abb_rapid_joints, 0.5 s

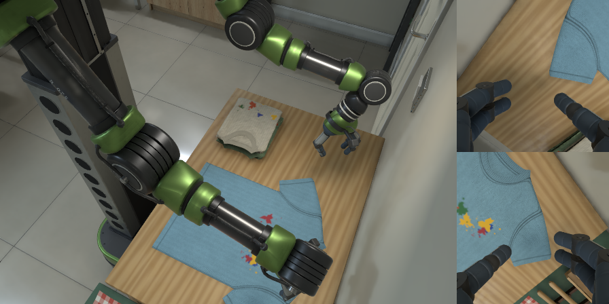R joints 4 30 53 22 -112 34, 598 -221 944, 8 0 -100, 80 -60 7, 50, tips 0 -34 146, 12 33 146, -12 33 146. L joints 1 29 54 24 -111 39, 599 190 944, 9 1 -100, -79 -61 -7, 50, tips 0 34 145, 12 -33 146, -12 -33 146. Torso joints 816. Base. Camera 621 -515 1805, -27 53 -81, 89 45 -1
T_ROB_R: MoveAbsJ [4.3,29.7,53.5,22.0,-112.0,34.3], vmax, fine, tool0;
T_ROB_R: g_MoveTo 49.5;
T_ROB_R: Set_thumb [0.0,-34.0,145.5];
T_ROB_R: Set_index [11.5,32.6,146.4];
T_ROB_R: Set_middle [-11.5,32.6,146.4];
T_ROB_L: MoveAbsJ [1.1,29.2,54.3,24.0,-110.5,38.8], vmax, fine, tool0;
T_ROB_L: g_MoveTo 49.6;
T_ROB_L: Set_thumb [0.0,33.8,145.2];
T_ROB_L: Set_index [11.5,-32.9,146.4];
T_ROB_L: Set_middle [-11.5,-32.9,146.4];
Set_torso [816.1];
Set_base [0.0,0.0,0.0];

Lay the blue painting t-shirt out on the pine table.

T_ROB_R: MoveAbsJ [6.4,24.9,61.8,32.9,-106.0,55.3], vmax, fine, tool0;
T_ROB_R: g_MoveTo 50.1;
T_ROB_R: Set_thumb [0.0,-34.2,145.6];
T_ROB_R: Set_index [11.5,33.0,146.4];
T_ROB_R: Set_middle [-11.5,33.0,146.4];
T_ROB_L: MoveAbsJ [-1.0,23.5,64.0,35.0,-101.3,63.2], vmax, fine, tool0;
T_ROB_L: g_MoveTo 50.0;
T_ROB_L: Set_thumb [0.0,34.0,145.3];
T_ROB_L: Set_index [11.5,-33.2,146.2];
T_ROB_L: Set_middle [-11.5,-33.2,146.2];
Set_base [0.1,-0.1,0.0];
